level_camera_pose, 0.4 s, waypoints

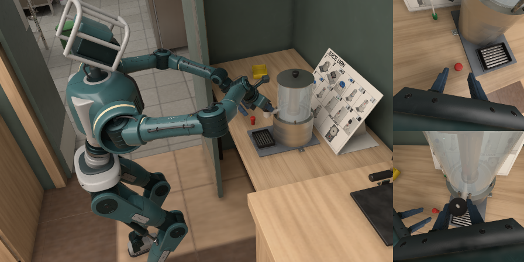R 191 891 1221, 54 75 37, 57 0 -82, 38. L 117 999 1359, 53 83 -17, -31 0 -95, 45. Base. Camera 1080, -7 63 78, 99 12 0
R548723555554575537557500418038 L529750590553583483469500405045 B500500500

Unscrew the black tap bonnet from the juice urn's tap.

R547722556528575560590501457000
